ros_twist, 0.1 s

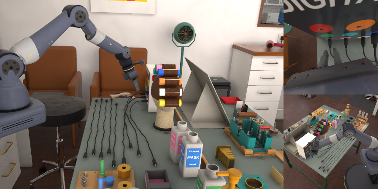R 714 -159 88, 33 -22 -92, -56 -83 0, 19. Base. Camera -439 -1042 545, 76 56 -32, 60 -80 4

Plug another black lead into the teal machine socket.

twist: {linear: {x: -0.106, y: 0.052, z: -0.011}, angular: {x: -0.01, y: 0.00, z: 0.65}}
gripper: {position: 0.019}
cmd_vel: {linear: {x: 0.000, y: 0.000}, angular: {z: 0.00}}
